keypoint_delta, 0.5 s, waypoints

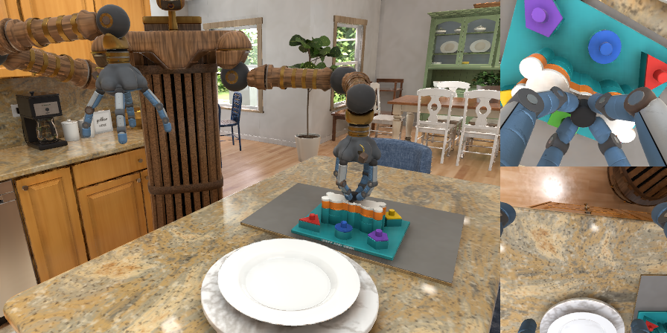R -352 190 968, 0 100 0, 98 0 20, 195, tips 0 -110 179, 109 0 179, 0 109 179, -109 0 179. L 302 405 973, 0 100 0, -80 0 -60, 24, tips 0 21 179, 21 0 178, 0 -23 179, -22 0 178. Base. Camera 543, -1 31 95, 100 3 0

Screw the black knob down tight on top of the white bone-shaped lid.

R500500500500500500500500500m500500500r500500500 L500501499508500536493500464t500488494i484500491m500519490r517500491 B500500500
